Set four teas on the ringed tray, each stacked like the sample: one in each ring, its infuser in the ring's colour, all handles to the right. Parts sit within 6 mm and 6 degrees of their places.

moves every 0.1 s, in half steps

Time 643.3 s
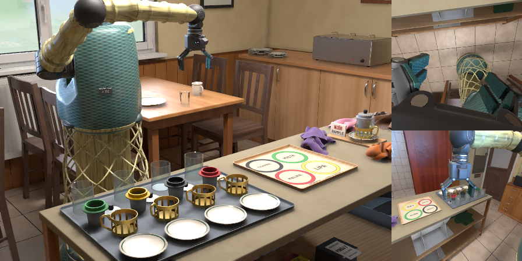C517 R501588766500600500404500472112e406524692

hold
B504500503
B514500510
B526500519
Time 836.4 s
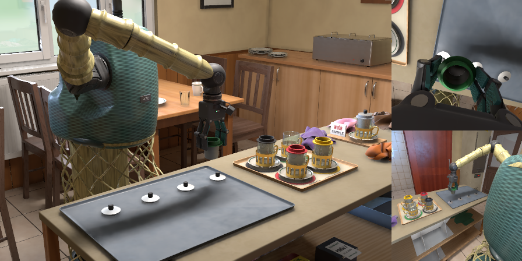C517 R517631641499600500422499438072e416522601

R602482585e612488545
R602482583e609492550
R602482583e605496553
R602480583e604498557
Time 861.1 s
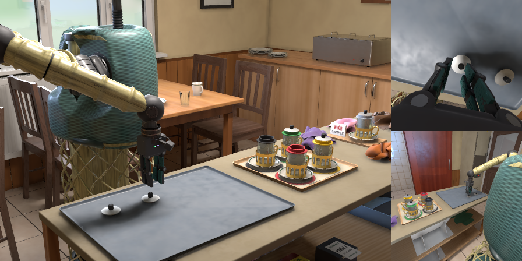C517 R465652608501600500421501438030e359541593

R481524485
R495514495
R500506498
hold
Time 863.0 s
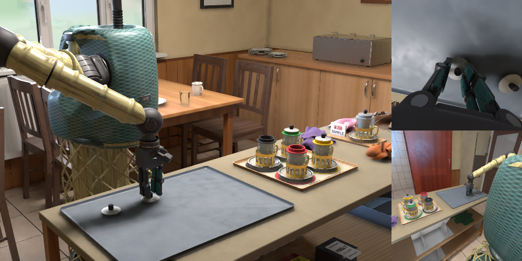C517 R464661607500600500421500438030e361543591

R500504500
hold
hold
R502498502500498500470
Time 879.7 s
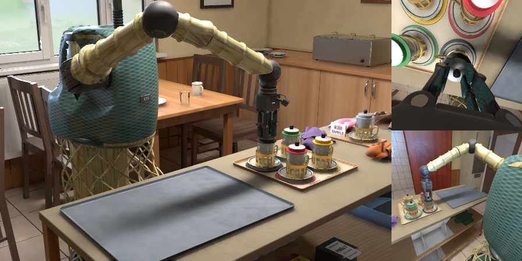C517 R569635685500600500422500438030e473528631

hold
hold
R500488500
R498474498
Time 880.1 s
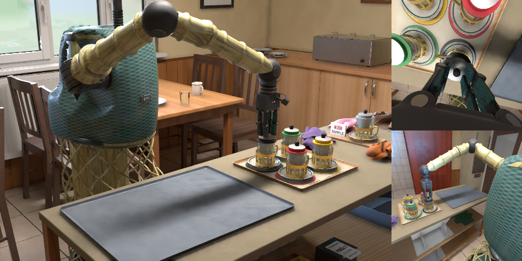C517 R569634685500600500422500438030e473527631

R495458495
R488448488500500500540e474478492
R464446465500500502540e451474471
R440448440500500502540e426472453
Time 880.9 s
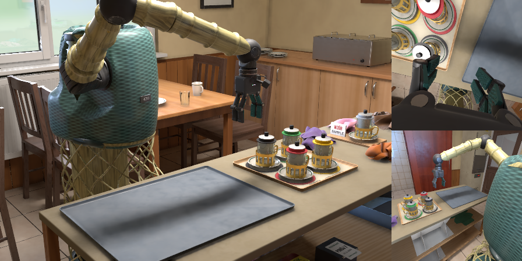C517 R545613661501600500422501438080e443516616

R411462410e387490451
R418464417e397496459
R435472435e417498470
R454480452e442500481
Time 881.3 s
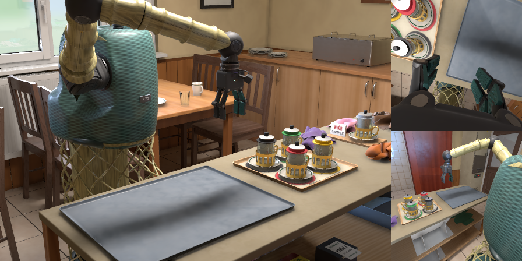C517 R529606645501600500422501438080e421515607

R475488471
R488494486
R493498495
R498500498
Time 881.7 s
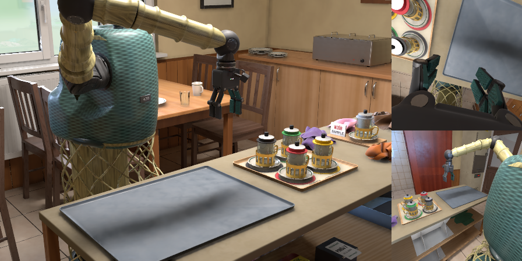C517 R526605642501600500422500438080e416514606

hold
hold
hold
R507500509
R517504520500496500500
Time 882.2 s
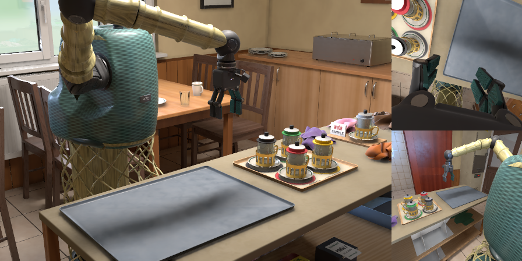C517 R527605643500600500422500438080e416514606

R536512535500478500500e546510507
R550522549500460500512e564522508
R557528556500444500500e575528511
R558530560500436500500e576532510
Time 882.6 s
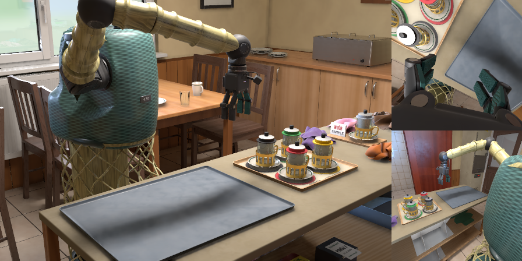C517 R538610653500600500447500415092e429518608

R558528560500432500500e575534511
R556530560500432500500e573538513
R557532558502432500500e571540515
R557532558502432498500e572540519
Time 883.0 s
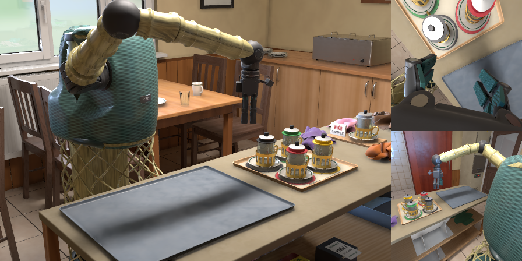C517 R548616664499600500488500401092e446526611

R556532558500432498500e570540522
R556534558500432498500e570544524
R556534558500434500500e567544526
R553536555502436500500e565544528
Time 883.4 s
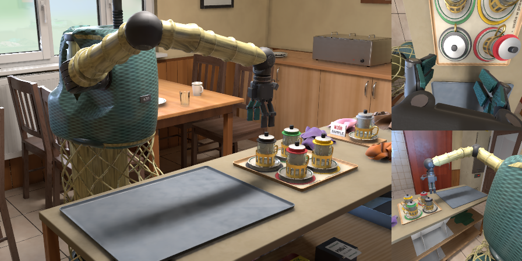C517 R561623676499600500538500408092e461535616

R548536549502450498500e555538526
R538534539500468498500e544530524
R522524523500486498500
R510514511500496498500
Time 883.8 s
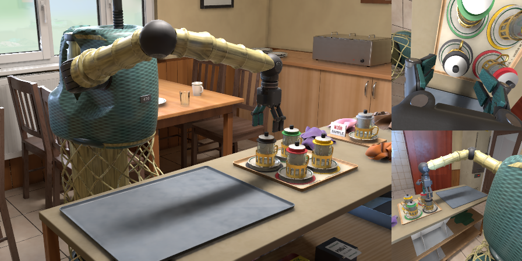C517 R569630685500600500562500421092e471542621

R503506504
hold
hold
hold
R493512497
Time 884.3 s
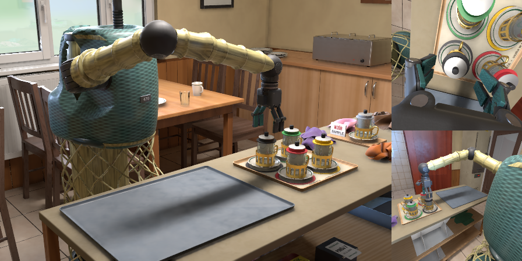C517 R570631685500600500562500421092e472542622

R489526494
R491542495
R498552498e509532495
R500554502
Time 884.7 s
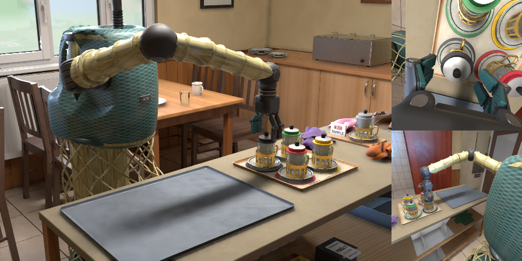C517 R568639684500600500562500421092e472546621

R500550500
R500542500
R500538500
R500532500e506522497
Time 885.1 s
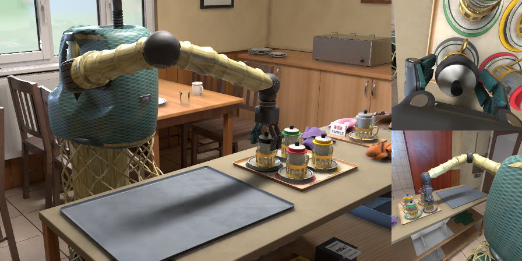C517 R568649684500600500562500421092e474550621

R498528500
R498522500
R500516500
R500512500
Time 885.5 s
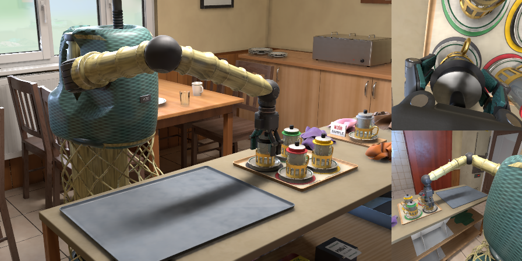C517 R568654684500600500562500421092e475553620

R500506500
R500502500
R500500500500500500478
hold
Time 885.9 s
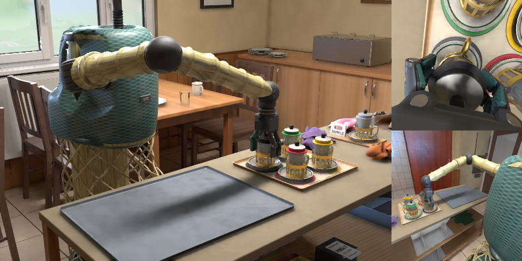C517 R568655684500600500562500421089e475554620

hold
hold
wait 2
R500496500
R500492500
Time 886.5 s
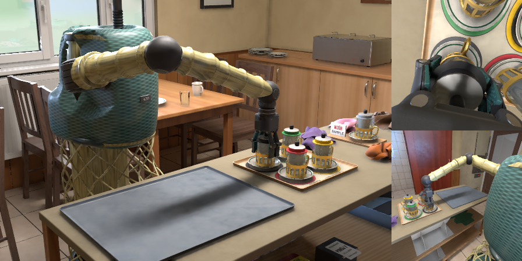C517 R568655684500600500562500421074e475554620

R498492500
R494496501
R496500499
R498504498
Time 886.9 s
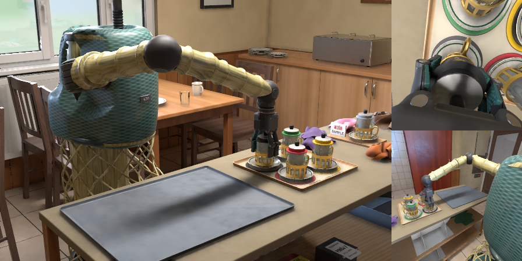C517 R567654684500600500562500421074e475553620

R500504500
hold
R500500502
hold
hold
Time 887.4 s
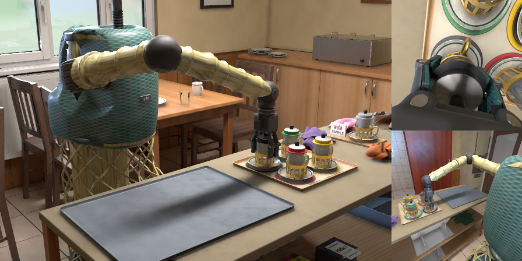C517 R567655684500600500562500421074e475553620

R500500502500500500517
hold
hold
hold
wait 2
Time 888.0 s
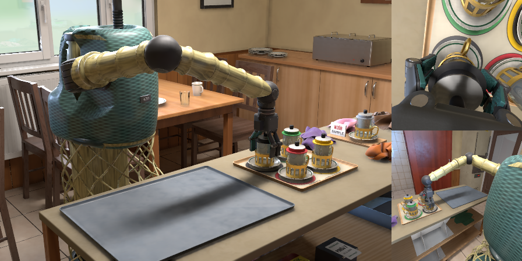C517 R567655684500600500562500421092e475553620

R500488500
R500474500e493494495
R500448500e487478496
R498426500e484464498
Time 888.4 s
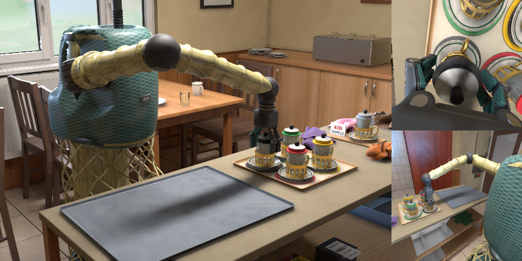C517 R567649684500600500562500421092e474551620

R500402500e480452501
R498396498e478450501
R493412493e475456498
R483434482e470468488
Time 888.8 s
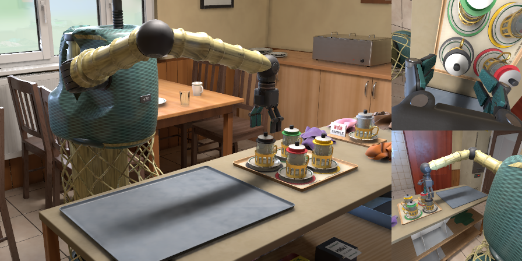C517 R566629683501600500562499421092e469541620

R461446457e447472470
R437452435e422474451
R421454419e404476442
R414458412e396482441
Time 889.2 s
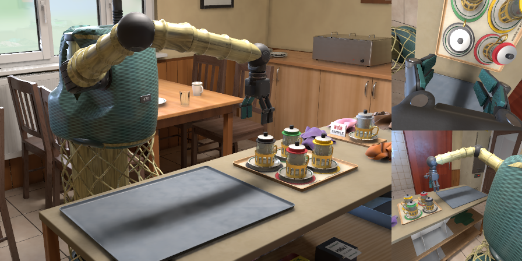C517 R554618671501600500562499421092e453535611

R413462410e390486444
R413462410e389490450
R416464414e392494458
R421466421e399498465
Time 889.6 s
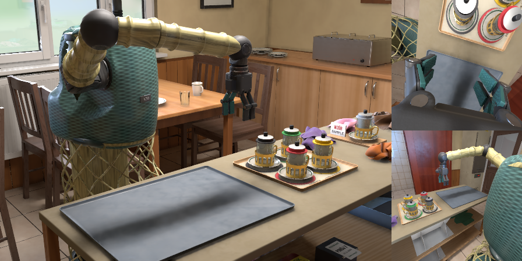C517 R536609652501600500562499421092e429532600

R438474439
R457482456500500502500
R476490473
R488494486
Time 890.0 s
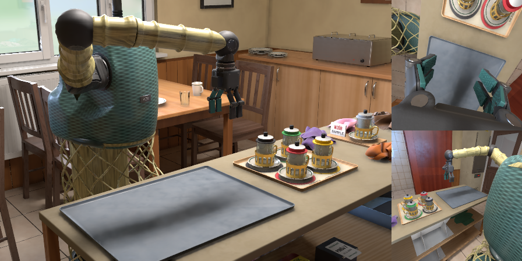C517 R525605642501600500562500421092e415532596

R495498495
hold
hold
hold
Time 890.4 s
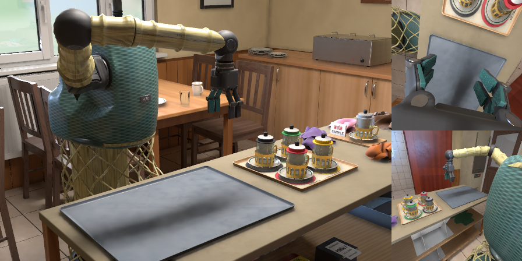C517 R525605641500600500562500421092e414532596

hold
hold
hold
hold
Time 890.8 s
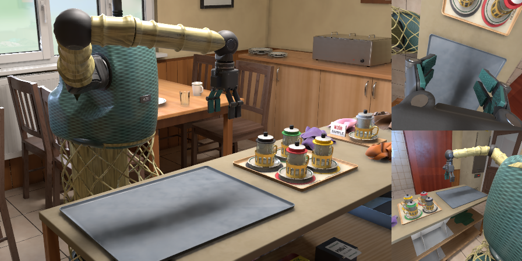C517 R525605641500600500562500421092e414532596

hold
hold
hold
hold
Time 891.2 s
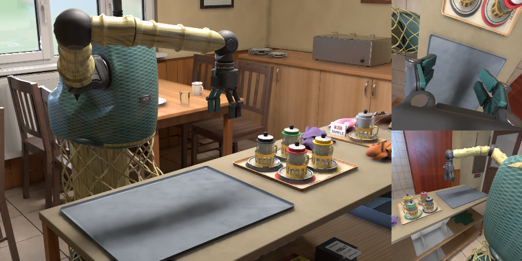C517 R525605641500600500562500421092e414532596

done
